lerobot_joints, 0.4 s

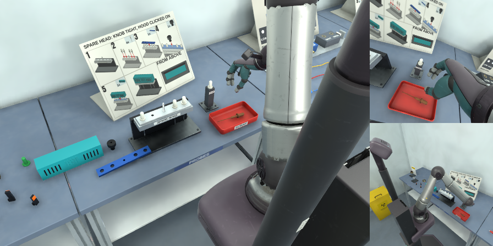R joints 22 30 -22 109 75 45 -87, 486 -199 998, 2 28 -96, 100 -10 0, 27, tips 15 26 124, 24 68 126, 7 68 125, -10 40 66, -22 39 59. Torso joints 728. Base. Camera -160 380 1657, 61 -35 -71, -49 -87 1
{"j1.pos": 22.3, "j2.pos": 30.0, "j3.pos": -22.5, "j4.pos": 109.3, "j5.pos": 74.7, "j6.pos": 44.5, "j7.pos": -86.5, "grip.pos": 28, "thumb_x.pos": 14.9, "thumb_y.pos": 25.8, "thumb_z.pos": 124.5, "index_x.pos": 23.8, "index_y.pos": 68.1, "index_z.pos": 125.6, "middle_x.pos": 6.5, "middle_y.pos": 67.5, "middle_z.pos": 125.4, "ring_x.pos": -9.7, "ring_y.pos": 40.2, "ring_z.pos": 65.8, "little_x.pos": -21.7, "little_y.pos": 39.1, "little_z.pos": 59.4, "t1.pos": 727.8, "forward.pos": 0.0, "left.pos": 0.0, "turn_left.pos": 0.0}

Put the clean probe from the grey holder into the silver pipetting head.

{"j1.pos": 1.3, "j2.pos": 26.8, "j3.pos": -26.2, "j4.pos": 106.4, "j5.pos": 61.2, "j6.pos": 23.1, "j7.pos": -64.3, "grip.pos": 28, "thumb_x.pos": 14.9, "thumb_y.pos": 25.8, "thumb_z.pos": 124.5, "index_x.pos": 24.0, "index_y.pos": 67.3, "index_z.pos": 125.8, "middle_x.pos": 6.5, "middle_y.pos": 66.9, "middle_z.pos": 125.4, "ring_x.pos": -9.7, "ring_y.pos": 40.2, "ring_z.pos": 65.9, "little_x.pos": -21.6, "little_y.pos": 39.1, "little_z.pos": 59.5, "t1.pos": 727.7, "forward.pos": 0.0, "left.pos": 0.0, "turn_left.pos": 0.0}
